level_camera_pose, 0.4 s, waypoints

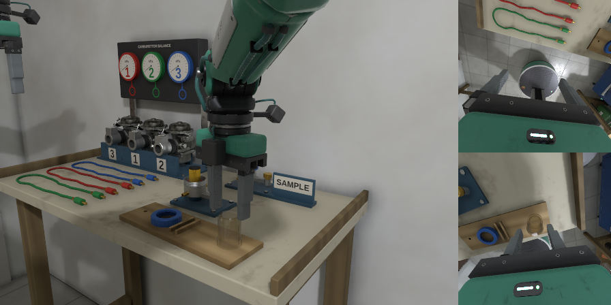R 1 220 536, -1 100 -1, 71 0 -71, 52. L -455 43 723, 0 100 -1, 85 -1 -53, 110. Camera 296, 0 24 97, 100 0 0
R500555384499600499571500429052 L386511431500600499585499447110

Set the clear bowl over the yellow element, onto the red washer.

R500562384
